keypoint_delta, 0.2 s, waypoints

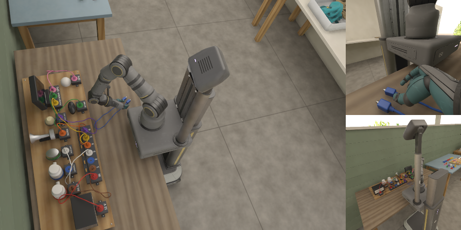R -23 1527 881, 45 68 57, 78 1 -63, 14, tips 12 21 104, 13 58 105, 5 37 63. Base. Camera 1556, 15 87 47, 98 -17 0

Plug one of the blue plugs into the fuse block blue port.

R504505503502498499496499505t500500500i500500500m500500500 B500500500
